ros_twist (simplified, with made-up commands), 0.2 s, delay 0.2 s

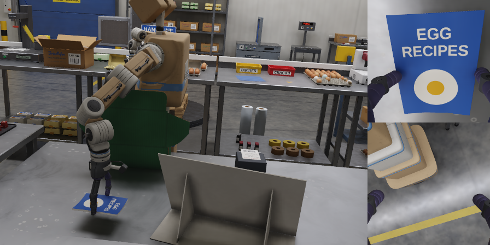R 224 -358 207, 0 38 -93, 91 -38 -15, 113, tips 0 -65 146, 0 65 146. L 77 765 71, -1 -8 -100, 12 99 -8, 92, tips 0 66 146, 0 -42 147. Base. Camera -241 1859 693, 6 -95 -30, -100 -8 6

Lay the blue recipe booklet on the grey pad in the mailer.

right_twist: {linear: {x: 0.001, y: 0.001, z: 0.000}, angular: {x: 0.00, y: 0.00, z: 0.00}}
right_gripper: {position: 0.113}
right_thumb: {thumb_x: 0.000, thumb_y: 0.000, thumb_z: 0.000}
right_index: {index_x: 0.000, index_y: 0.000, index_z: 0.000}
left_twist: {linear: {x: 0.146, y: -0.076, z: 0.157}, angular: {x: -0.03, y: -0.30, z: 0.72}}
left_gripper: {position: 0.077}
left_thumb: {thumb_x: 0.000, thumb_y: 0.000, thumb_z: 0.000}
left_index: {index_x: 0.000, index_y: 0.000, index_z: 0.000}
cmd_vel: {linear: {x: 0.000, y: 0.000}, angular: {z: 0.00}}
